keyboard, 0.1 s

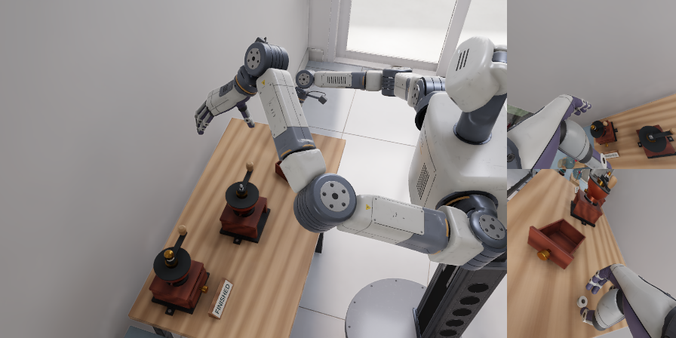R 65 1292 1292, 0 100 0, -75 0 -66, 32, tips 15 23 124, 23 71 126, 6 70 126, -10 40 67, -21 39 59. L -110 787 828, 0 100 0, 100 0 -7, 96, tips 15 12 123, 21 -106 124, 4 -106 125, -13 -107 122, -28 -104 102. Base. Camera 1333, -4 76 65, 100 6 0

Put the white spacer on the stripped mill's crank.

R> f4
